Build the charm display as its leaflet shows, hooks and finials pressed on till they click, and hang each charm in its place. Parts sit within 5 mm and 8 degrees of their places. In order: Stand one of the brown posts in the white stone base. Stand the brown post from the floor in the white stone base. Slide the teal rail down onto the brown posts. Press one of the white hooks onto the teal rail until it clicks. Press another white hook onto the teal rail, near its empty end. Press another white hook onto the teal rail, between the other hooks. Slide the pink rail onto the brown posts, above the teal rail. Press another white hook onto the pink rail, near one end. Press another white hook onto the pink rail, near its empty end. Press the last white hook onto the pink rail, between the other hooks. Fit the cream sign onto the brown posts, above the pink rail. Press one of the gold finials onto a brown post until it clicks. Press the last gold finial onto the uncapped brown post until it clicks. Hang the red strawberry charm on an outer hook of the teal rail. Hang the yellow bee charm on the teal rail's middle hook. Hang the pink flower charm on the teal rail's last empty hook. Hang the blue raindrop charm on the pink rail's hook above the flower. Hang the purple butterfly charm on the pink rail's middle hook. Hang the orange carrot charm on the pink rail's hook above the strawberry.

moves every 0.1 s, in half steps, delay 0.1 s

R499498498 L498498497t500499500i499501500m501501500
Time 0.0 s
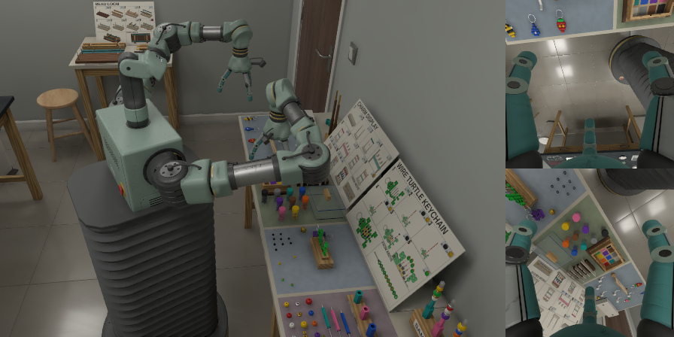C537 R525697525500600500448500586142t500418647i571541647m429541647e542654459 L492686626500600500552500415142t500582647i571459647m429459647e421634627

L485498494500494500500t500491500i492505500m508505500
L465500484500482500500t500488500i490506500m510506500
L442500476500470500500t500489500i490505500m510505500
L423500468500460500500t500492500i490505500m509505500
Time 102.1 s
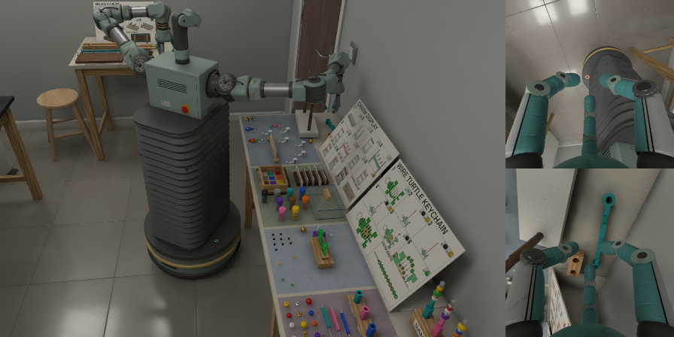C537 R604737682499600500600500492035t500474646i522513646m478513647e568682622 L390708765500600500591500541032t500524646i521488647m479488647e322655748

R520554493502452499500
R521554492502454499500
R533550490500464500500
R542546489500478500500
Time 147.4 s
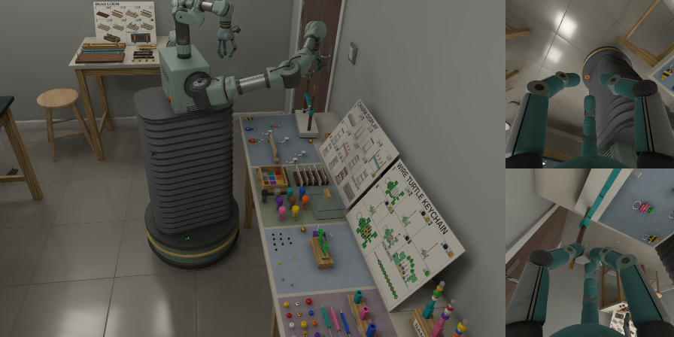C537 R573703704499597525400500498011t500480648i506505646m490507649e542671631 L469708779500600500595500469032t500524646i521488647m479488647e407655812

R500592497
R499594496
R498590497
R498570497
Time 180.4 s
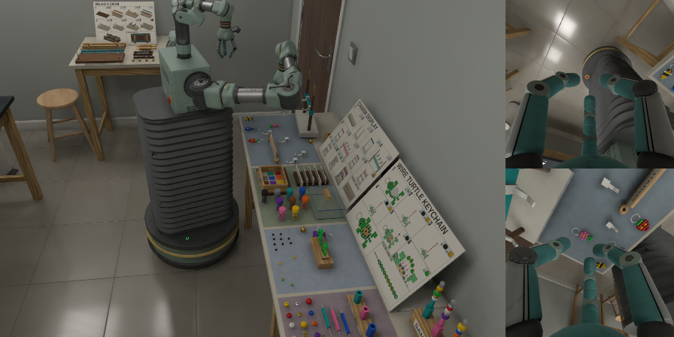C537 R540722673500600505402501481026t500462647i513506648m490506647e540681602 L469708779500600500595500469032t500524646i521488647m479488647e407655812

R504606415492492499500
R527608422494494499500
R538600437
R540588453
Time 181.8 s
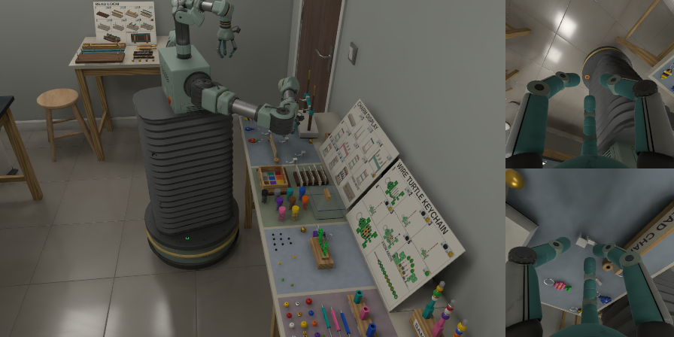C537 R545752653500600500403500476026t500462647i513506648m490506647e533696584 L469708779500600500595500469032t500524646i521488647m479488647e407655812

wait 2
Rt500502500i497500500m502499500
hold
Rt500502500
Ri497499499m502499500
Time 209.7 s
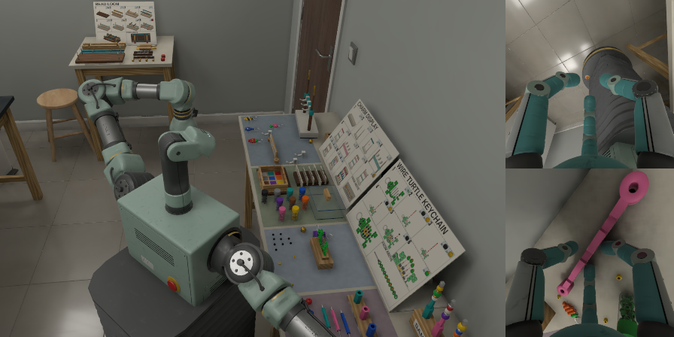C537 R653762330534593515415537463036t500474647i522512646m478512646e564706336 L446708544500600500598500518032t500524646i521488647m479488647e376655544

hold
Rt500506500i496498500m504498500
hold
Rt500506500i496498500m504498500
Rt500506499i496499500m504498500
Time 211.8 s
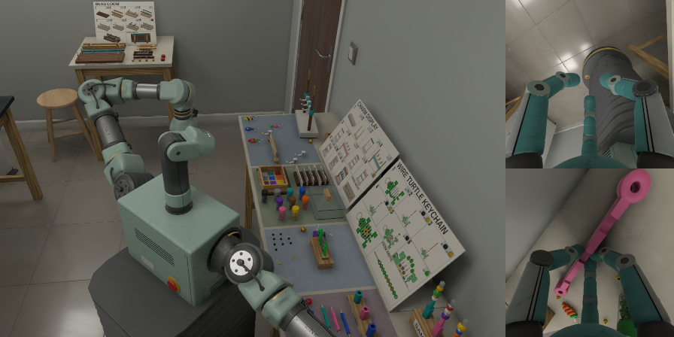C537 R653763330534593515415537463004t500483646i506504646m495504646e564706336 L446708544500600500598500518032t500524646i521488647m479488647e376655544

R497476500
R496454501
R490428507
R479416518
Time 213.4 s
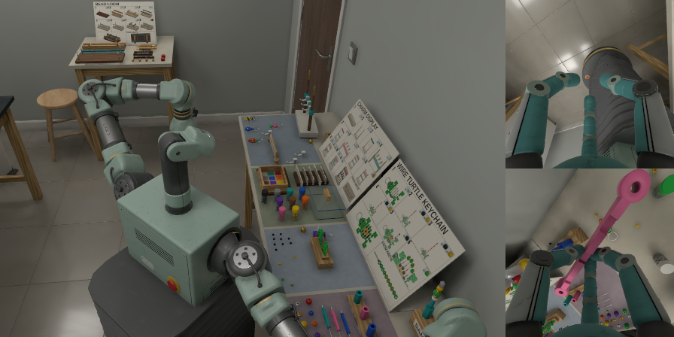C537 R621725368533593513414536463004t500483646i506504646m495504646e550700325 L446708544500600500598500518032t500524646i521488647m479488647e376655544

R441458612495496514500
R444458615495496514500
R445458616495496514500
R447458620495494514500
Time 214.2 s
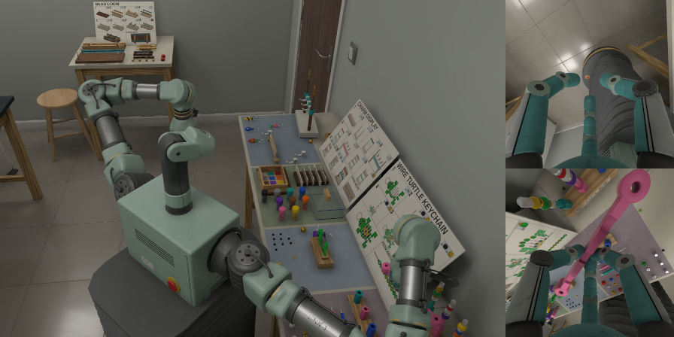C537 R602712408519598508412520456004t500483646i506504646m495504646e575688347 L446708544500600500598500518032t500524646i521488647m479488647e376655544

R463460628494494512500e576456625
R466458628495496514500e564444622
R468458627495496514500e551438622
R469458626495496514500e540432623
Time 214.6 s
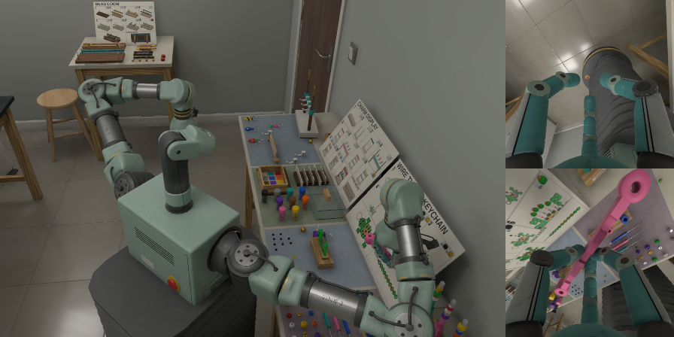C537 R596706429511599505412512454004t500483646i506504646m495504646e587680368 L446708544500600500598500518032t500524646i521488647m479488647e376655544

R473458628494496512500e529428626
R476460628496496511500e518424624
R477458630497496510500e509430626
R479458628497496510500e503442628
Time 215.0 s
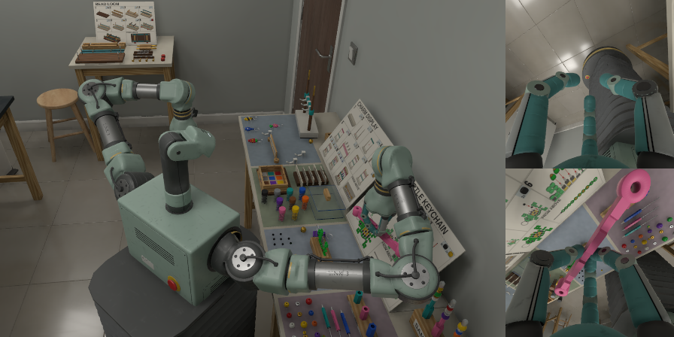C537 R592700448505600501413505451004t500483646i506504646m495504646e590671384 L446708544500600500598500518032t500524646i521488647m479488647e376655544

R480458630e497450632
R482458629
R482458629
R480458627
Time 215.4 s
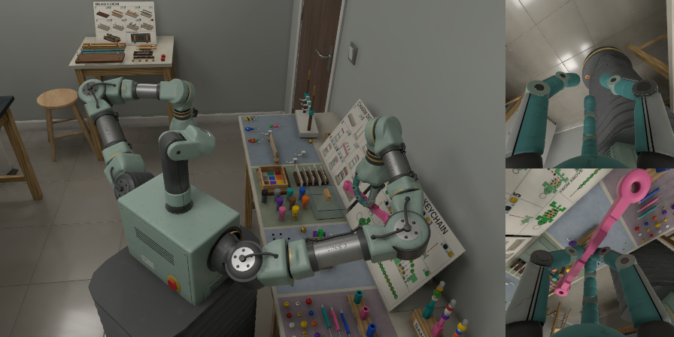C537 R588693470500600499413500450004t500483646i506504646m495504646e590661405 L446708544500600500598500518032t500524646i521488647m479488647e375655544

R479456626
R479454626
R475452624
R473452620
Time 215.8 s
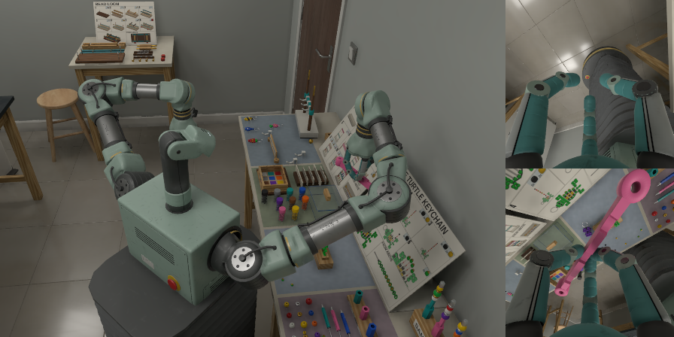C537 R584685495500600499413500450004t500483646i506504646m495504646e580652432 L445708544500600500598500518032t500524646i521488647m479488647e375655544

R470456607
R472460589
R481474554
R491484524
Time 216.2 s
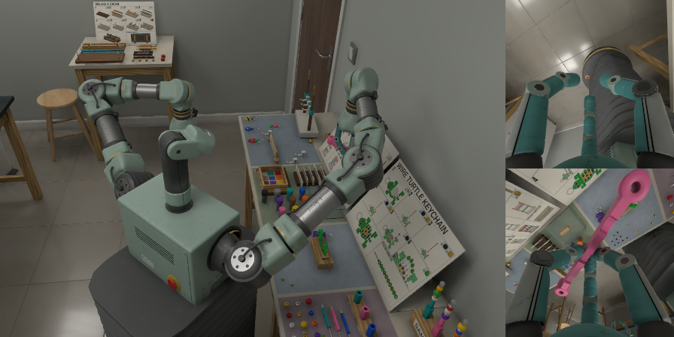C537 R579678513500600499413500450004t500483646i506504646m495504646e568646450 L445708544500600500598500518032t500524646i521488647m479488647e375655544

R500494503
hold
hold
hold
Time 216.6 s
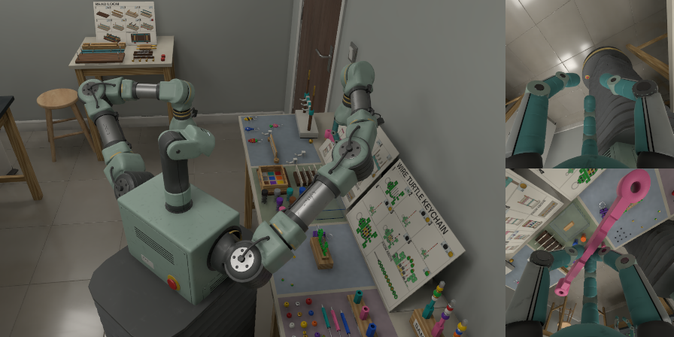C537 R579677515501600500413500450004t500483646i506504646m495504646e567645451 L445708544500600500598500518032t500524646i521488647m479488647e375655544

hold
hold
R501500494
hold
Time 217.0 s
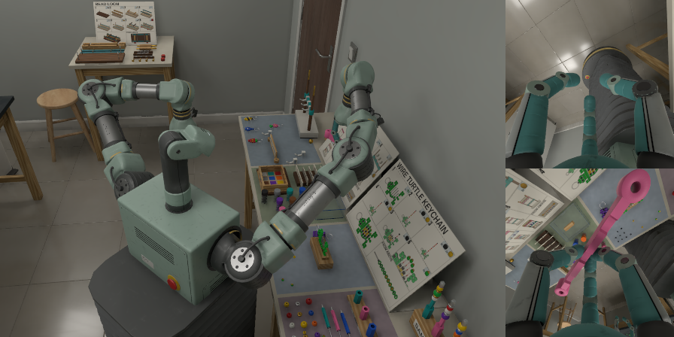C537 R579677515501600500413501450004t500483646i506504646m495504646e567645451 L445708544500600500598500518032t500524646i521488647m479488647e375655544

hold
hold
hold
B501502499
B505506498
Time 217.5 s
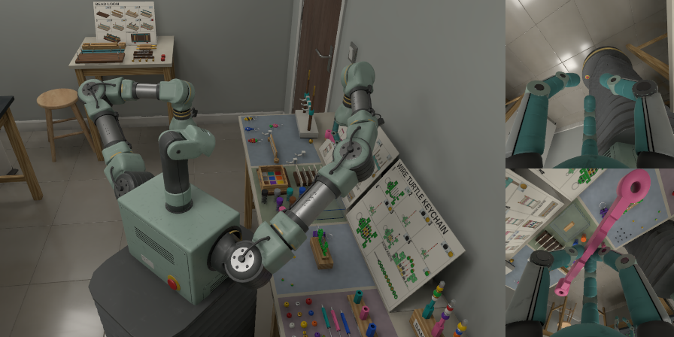C537 R579678515501600500413500450004t500483646i506504646m495504646e567646450 L445708544500600500598500518032t500524646i521488647m479488647e375655544

B510513495
R498500501 B516521492
B521528489
B526534487
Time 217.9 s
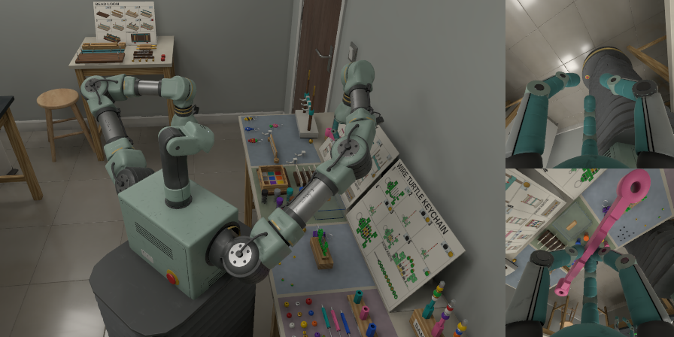C537 R579678521500600500412500452004t500483646i506504646m495504646e565646458 L446708553500600500599500516032t500524646i521488647m479488647e376655555

B530540485
B535546483
B539550481
B542554479
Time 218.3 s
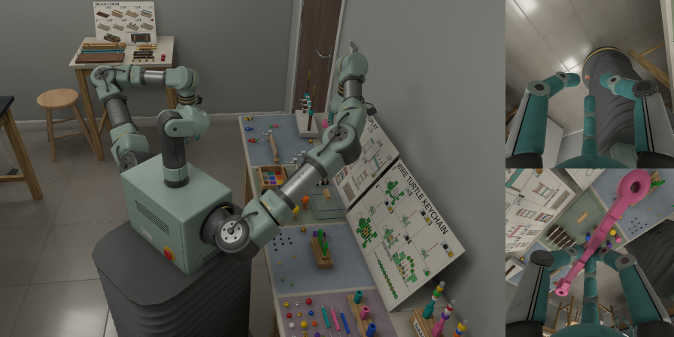C537 R578678534501600500411501455004t500483646i506504646m495504646e563646469 L446708572500600500599500512032t500524646i521488647m479488647e376655573

B544557478
B545559477
B546560477
B547560477
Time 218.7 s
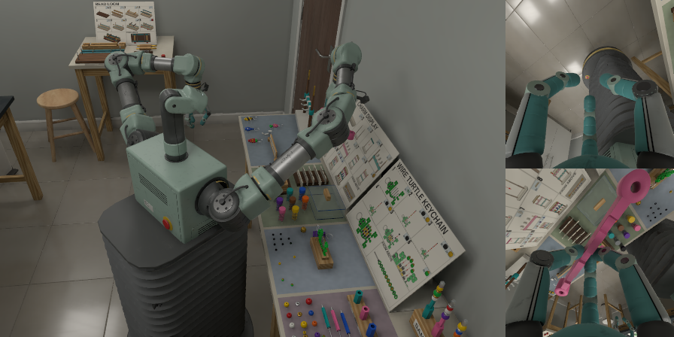C537 R578678556501600500408500461004t500483646i506504646m495504646e559646490 L449708601500600500600500506032t500524646i521488647m479488647e379655605

R498498494501500502500 B547560477
B545558478
B543556479
B540552480
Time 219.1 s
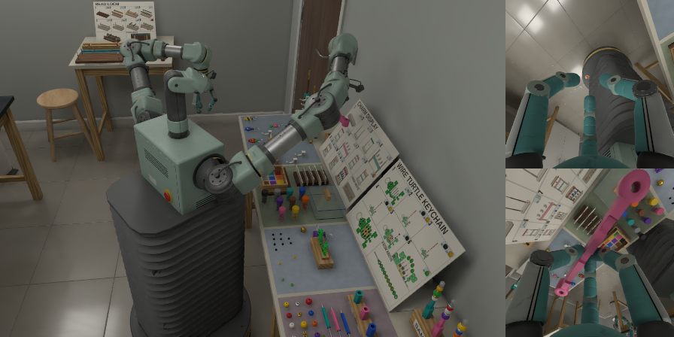C537 R579678580500600500405500467004t500483646i506504646m495504646e556646518 L454708634500600499600500499032t500524646i521488647m479488647e385655647

B537548481
B533543483
B529538486
B524532488
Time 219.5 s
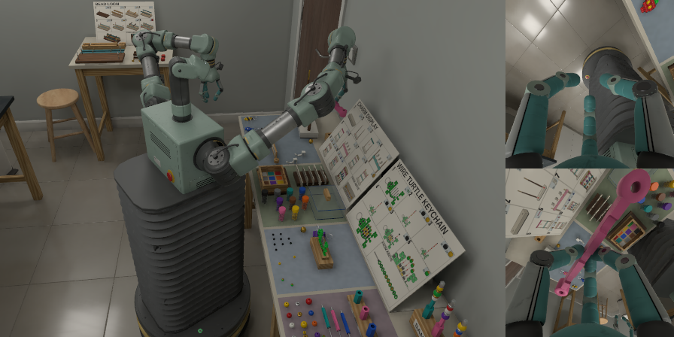C537 R581678594500600500404500472004t500483646i506504646m495504646e555646531 L458708654500600500600500494032t500524646i521488647m479488647e390655667

B519525490
B514518493
B508511496
B503505498
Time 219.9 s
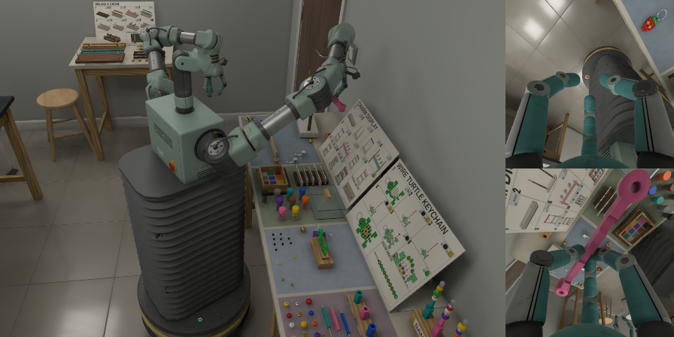C537 R582678602500600500403500474004t500483646i506504646m495504646e555646541 L461708665500600499600500492032t500524646i521488647m479488647e393655682

B502506498
B505513496
B509522493
R497500512 B513530491
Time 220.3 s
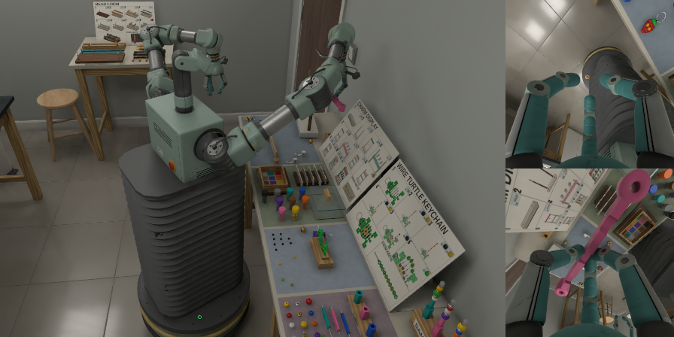C537 R582677604500600501403500475004t500483646i506504646m495504646e553646547 L461707668500600500600500491032t500524646i521488647m479488647e394655689

B516538489
B519546486
B521552484
B524557482
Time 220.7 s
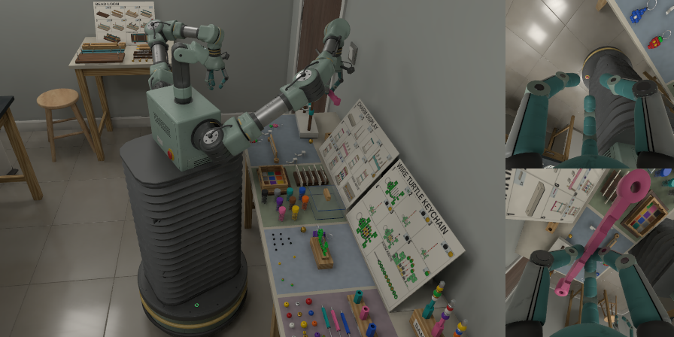C537 R580678619500600500402500479004t500483646i506504646m495504646e549646561 L462708687500600500599500487032t500524646i521488647m479488647e395655709

B526561481
B528565480
B529567479
B530569478
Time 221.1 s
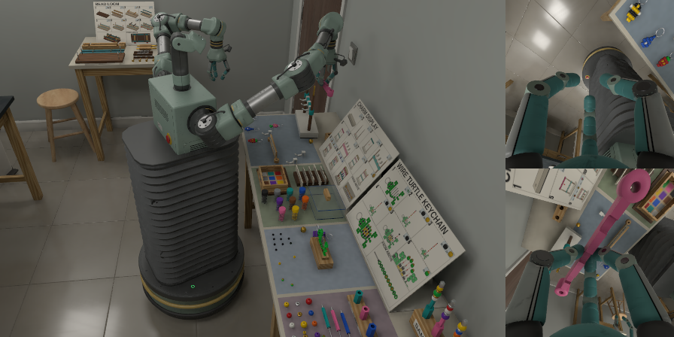C537 R577678638500600500401500484004t500483646i506504646m495504646e543646582 L463708713500600500598500482032t500524646i521488647m479488647e398655738

B530570478
B529570479
B529568479
B528565480
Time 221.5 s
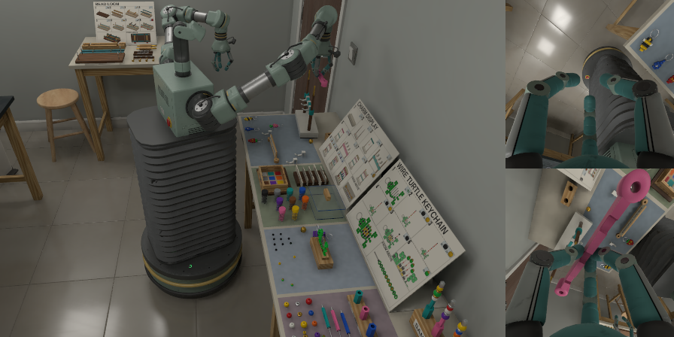C537 R576678657500600500401500489004t500483646i506504646m495504646e540646600 L466708738500600500597500476032t500524646i521488647m479488647e401655763

B526562481
B524557482
B522552483
B519545486
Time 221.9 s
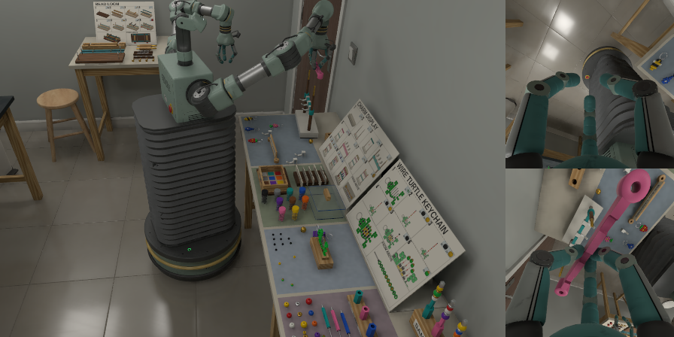C537 R576678676500600500400500495004t500483646i506504646m495504646e536646621 L470708763500600500596500471032t500524646i521488647m479488647e407655791

B516539488
B513531490
B510523493
B506514496
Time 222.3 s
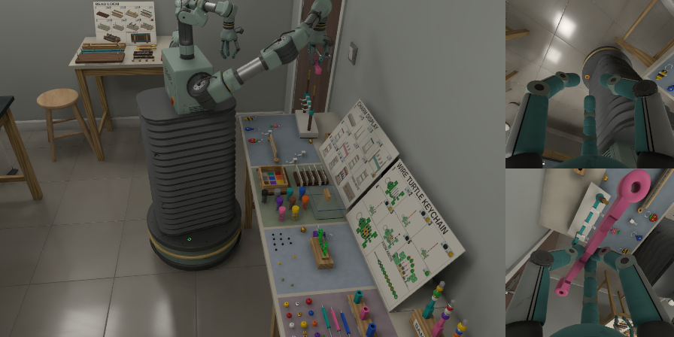C537 R576678688500600500400500498004t500483646i505504646m495504646e535646636 L474708779500600499595500468032t500524646i521488647m479488647e413655812

B503507498
hold
hold
hold
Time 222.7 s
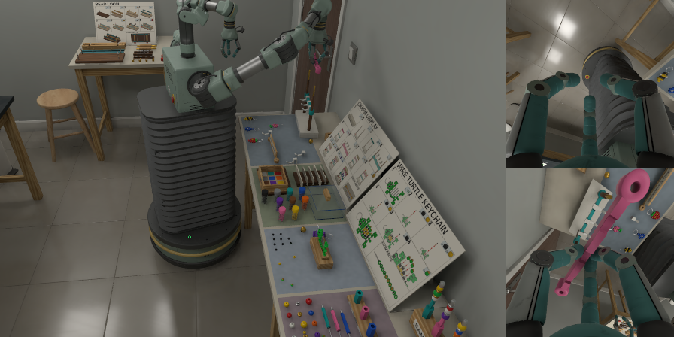C537 R576678688500600500400500499004t500483646i505504646m495504646e535646638 L474708779500600500595500468032t500524646i521488647m479488647e413655814

hold
hold
hold
hold
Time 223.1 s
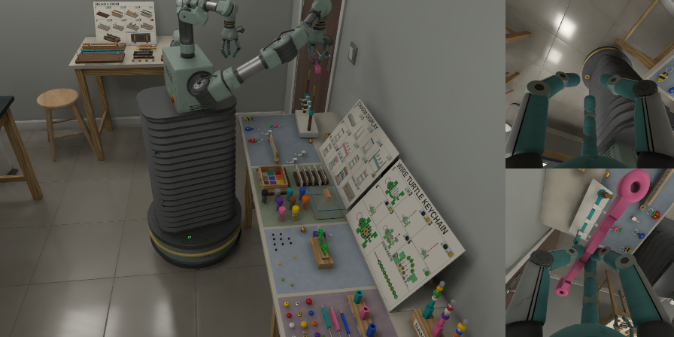C537 R576678689500600500400500499004t500483646i505504646m495504646e535646638 L474708780500600500595500468032t500524646i521488647m479488647e413655814

hold
R488524491
R482548489
R479570488
